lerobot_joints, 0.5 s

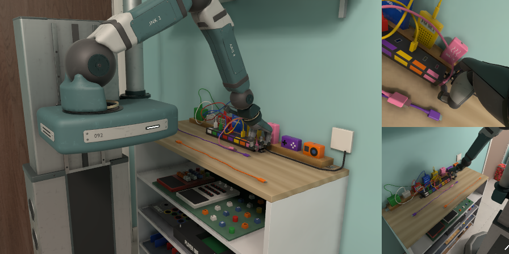R joints -89 52 101 -10 9, 51 603 10, -10 1 -100, 15 99 0, 1, tips 17 34 107, 19 56 107, 7 43 67. Torso joints 712. Base. Camera 813 -273 376, -78 58 -24, 60 80 1
{"j1.pos": -89.0, "j2.pos": 52.1, "j3.pos": 100.8, "j4.pos": -10.1, "j5.pos": 9.2, "grip.pos": 1, "thumb_x.pos": 16.8, "thumb_y.pos": 34.0, "thumb_z.pos": 106.7, "index_x.pos": 18.6, "index_y.pos": 55.9, "index_z.pos": 107.4, "middle_x.pos": 6.6, "middle_y.pos": 43.5, "middle_z.pos": 67.3, "t1.pos": 712.2, "forward.pos": 0.0, "left.pos": 0.0, "turn_left.pos": 0.0}

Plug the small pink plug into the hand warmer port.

{"j1.pos": -89.4, "j2.pos": 52.3, "j3.pos": 100.6, "j4.pos": -10.1, "j5.pos": 9.5, "grip.pos": 0, "thumb_x.pos": 17.8, "thumb_y.pos": 36.9, "thumb_z.pos": 105.6, "index_x.pos": 18.7, "index_y.pos": 53.9, "index_z.pos": 106.4, "middle_x.pos": 6.6, "middle_y.pos": 43.6, "middle_z.pos": 67.4, "t1.pos": 712.2, "forward.pos": 0.0, "left.pos": 0.0, "turn_left.pos": 0.0}
